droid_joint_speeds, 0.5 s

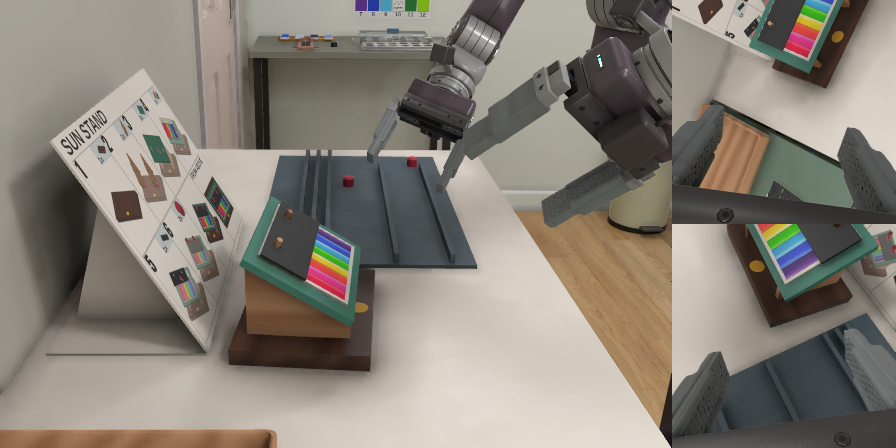R joints -8 -18 97 68 -63 -24 -162, 486 -52 137, 61 44 -66, 75 -59 30, 94. L joints 35 13 60 48 -124 -63 -167, 547 328 253, 54 -53 -66, -77 2 -64, 94. Torso joints 720. Base. Camera 861 832 443, -27 -88 -38, -96 29 1

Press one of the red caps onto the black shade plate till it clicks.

[0.77, 0.00, -0.27, 0.69, -0.23, -0.41, -0.27, 0.00, 0.00, 0.00, 0.00, 0.00, 0.00, 0.00, 0.00, 0.00, 0.000, 0.000, 0.000, 0.000]
